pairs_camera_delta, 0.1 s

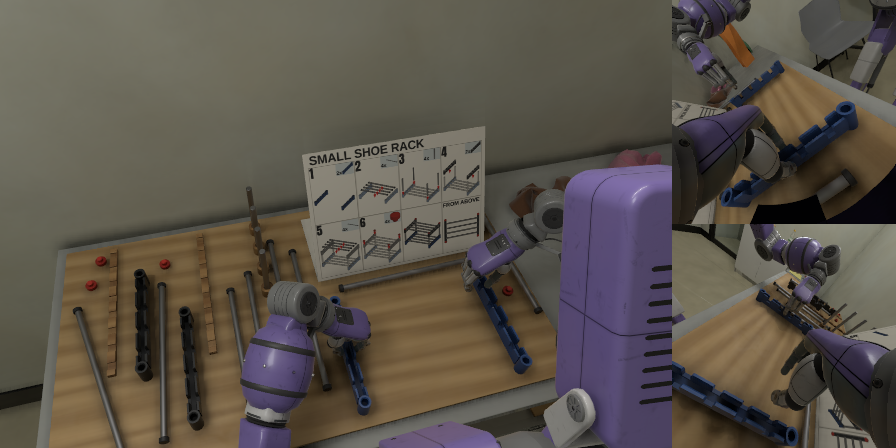R 302 129 1038, -3 63 77, -97 18 -18, 16, tips 15 25 124, 15 68 126, 6 43 74, -10 41 66. L 26 254 1000, -4 63 78, -98 12 -14, 8, tips 17 -31 124, 15 -63 125, 7 -45 63, -10 -38 58. Base. Camera 982, 3 -63 -77

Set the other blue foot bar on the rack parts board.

R: position x=+0 y=+0 z=+0 grip=-1 thumb thumb_x=+0 thumb_y=+0 thumb_z=+0 index index_x=+0 index_y=-1 index_z=+0 middle middle_x=+0 middle_y=+1 middle_z=+0 ring ring_x=+0 ring_y=+0 ring_z=+0 | L: position x=+0 y=+1 z=+1 rotation rx=-0.1 ry=+0.0 rz=-0.1 grip=+2 thumb thumb_x=+0 thumb_y=+1 thumb_z=+0 index index_x=+0 index_y=-1 index_z=+0 middle middle_x=+0 middle_y=+0 middle_z=+0 ring ring_x=+0 ring_y=-1 ring_z=+0
